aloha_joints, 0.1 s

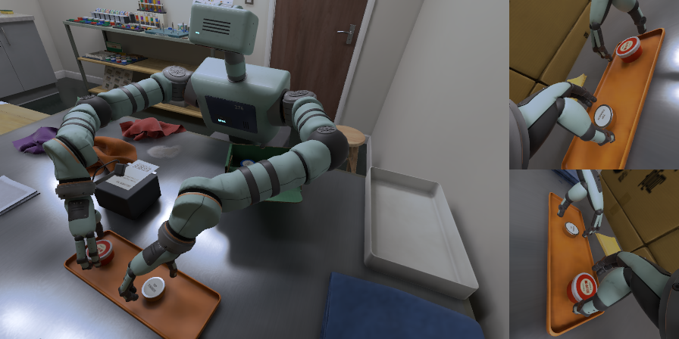R joints 99 41 -60 69 96 -71 29, 714 -41 43, 2 1 -100, 77 64 2, 66, tips 12 0 104, 18 79 105, 3 79 106. L joints 110 52 -87 72 109 -52 24, 725 111 34, 2 -1 -100, -82 57 -2, 61, tips 13 -2 105, 18 -76 106, 3 -76 105. Torso joints 94. Base. Camera 904 359 509, -76 -26 -59, -37 93 7
[1.928, 0.916, -1.518, 1.257, 1.897, -0.910, 0.424, 0.76, 0.013, -0.002, 0.105, 0.018, -0.076, 0.106, 0.003, -0.076, 0.105, 1.736, 0.711, -1.051, 1.206, 1.677, -1.238, 0.509, 0.82, 0.012, 0.000, 0.104, 0.018, 0.079, 0.105, 0.003, 0.079, 0.106, 0.094, 0.000, 0.000, 0.000]

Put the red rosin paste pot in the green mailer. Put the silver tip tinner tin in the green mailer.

[1.915, 0.911, -1.538, 1.263, 1.870, -0.873, 0.428, 0.76, 0.013, -0.002, 0.105, 0.018, -0.076, 0.106, 0.003, -0.075, 0.105, 1.709, 0.706, -1.058, 1.212, 1.644, -1.205, 0.504, 0.82, 0.012, 0.000, 0.104, 0.018, 0.079, 0.105, 0.003, 0.079, 0.106, 0.093, 0.000, 0.000, 0.000]
